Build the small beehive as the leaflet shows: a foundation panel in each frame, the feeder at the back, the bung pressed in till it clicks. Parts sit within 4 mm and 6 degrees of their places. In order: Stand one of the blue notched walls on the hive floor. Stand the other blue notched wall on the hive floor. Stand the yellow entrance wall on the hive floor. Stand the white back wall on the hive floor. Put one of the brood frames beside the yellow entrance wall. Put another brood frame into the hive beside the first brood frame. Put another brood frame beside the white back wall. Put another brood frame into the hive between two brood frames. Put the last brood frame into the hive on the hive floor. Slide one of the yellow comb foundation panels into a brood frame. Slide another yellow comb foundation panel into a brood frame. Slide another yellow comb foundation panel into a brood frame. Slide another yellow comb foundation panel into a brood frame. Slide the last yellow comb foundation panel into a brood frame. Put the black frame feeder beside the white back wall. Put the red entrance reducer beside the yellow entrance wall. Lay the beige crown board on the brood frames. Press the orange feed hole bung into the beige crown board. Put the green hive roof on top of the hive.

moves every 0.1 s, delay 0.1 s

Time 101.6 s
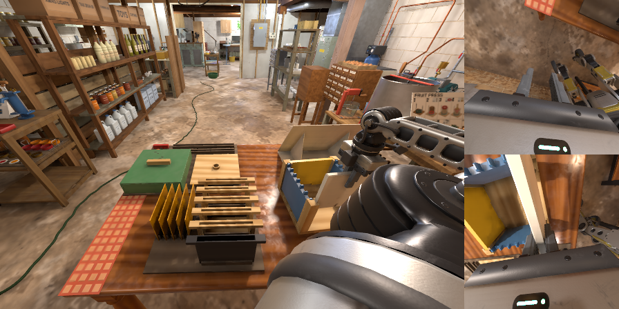C535 R592602347500600500512500401014e612543278 L402584258500600500599500512034e387530188 E454536

R500538500e498509505
R500538500e498509505
R500536500e498508506
R500532500e498507506
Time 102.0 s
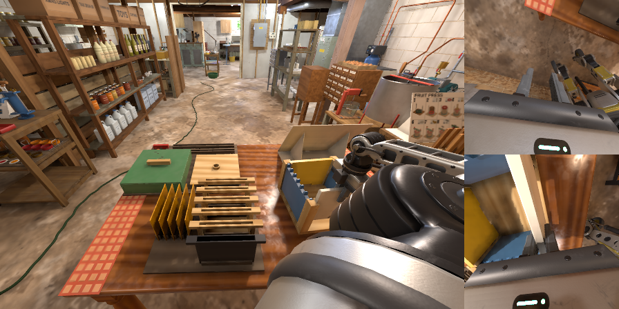C535 R592620347500600500512500401014e612547279 L402584258500600500599500512034e387530188 E454536

R500524500e498507505
R500516500
R500511500
R500507500
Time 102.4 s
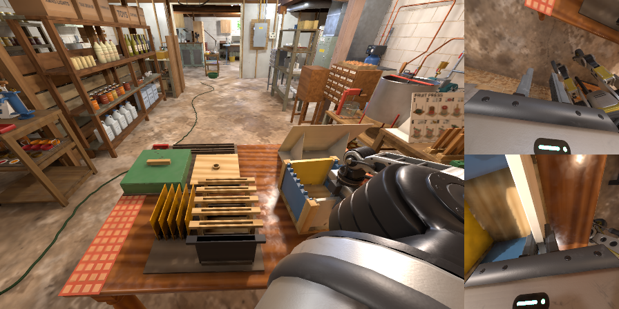C535 R592630347500600500512500401014e611550282 L402584258500600500599500512034e387530188 E454536

R500503500
hold
hold
R500500500500500500520
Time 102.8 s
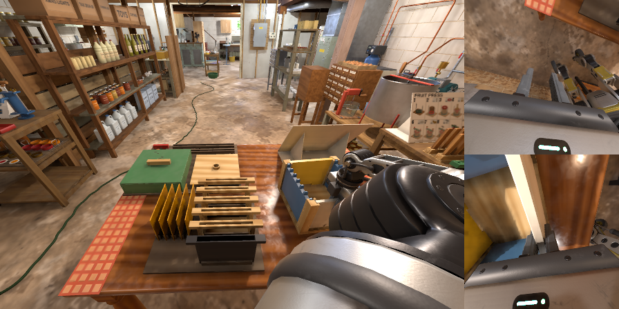C535 R593631347500600500512500401014e611550282 L402584258500600500599500512034e387530188 E454536

hold
hold
hold
R500498499
